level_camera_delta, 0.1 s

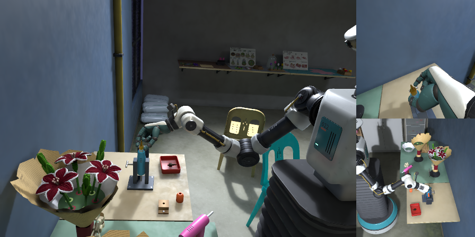R -114 509 874, -43 67 -61, -82 0 58, 15, tips 15 26 124, 16 68 125, 6 43 72, -10 40 65, -21 39 58. Base. Camera 697, 3 39 92, 100 -7 0

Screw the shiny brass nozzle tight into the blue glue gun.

R499499502500475500500t500500500i500500500m500500502r500500501l500500501 B500500500
